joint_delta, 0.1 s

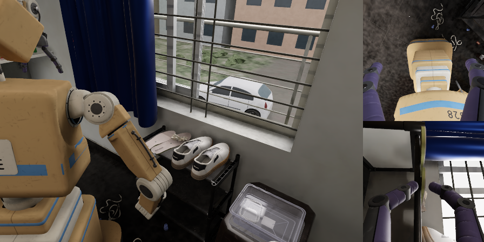R joints -13 36 -43 68 65 35 60, 343 -411 536, 99 9 8, -8 -1 100, 16, tips 0 -17 146, 0 16 146. L joints 166 -13 -141 71 -32 81 -81, 405 55 962, 0 0 -100, 0 -100 0, 126, tips 0 75 146, 0 -74 147. Torso joints 247. Base. Camera -588 -486 1268, 87 -5 -48, -4 -100 3

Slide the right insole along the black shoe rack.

R523505495506479481488494t500505500i500495500 B500500500
